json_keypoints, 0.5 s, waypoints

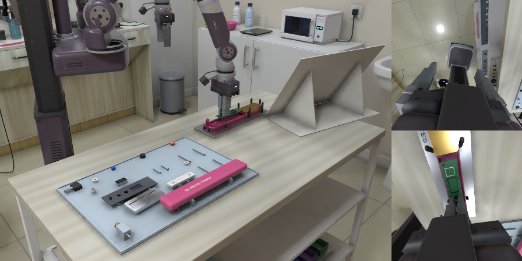R 437 -299 58, -1 0 -100, 38 -92 0, 8. L 333 108 236, 0 0 -100, 0 -100 0, 94. Base. Camera -70 -1414 572, 30 85 -43, 94 -34 0
{"right": {"points": [438.5, -299.1, 178.2, 432.1, -286.0, 58.3, 442.8, -312.0, 58.2]}, "left": {"points": [333.2, 107.9, 355.5, 333.0, 51.0, 235.5, 333.0, 165.0, 235.6]}, "base": [0.0, 0.0, 0.000]}

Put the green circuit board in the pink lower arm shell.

{"right": {"points": [438.3, -298.5, 174.0, 433.4, -289.1, 54.1, 441.1, -307.9, 54.0]}, "left": {"points": [333.4, 107.8, 355.4, 333.2, 51.0, 235.4, 333.2, 165.0, 235.5]}}
